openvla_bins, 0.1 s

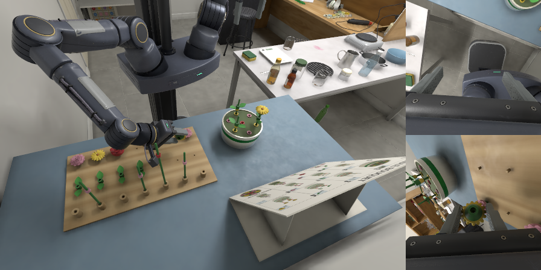R -84 6 704, 58 4 81, -70 52 48, 45. L 175 -455 763, -6 64 77, -81 42 -41, 110. Camera 632, 6 -64 -76

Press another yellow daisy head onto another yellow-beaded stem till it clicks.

129 128 128 139 130 139 83 128 128 128 128 128 128 255
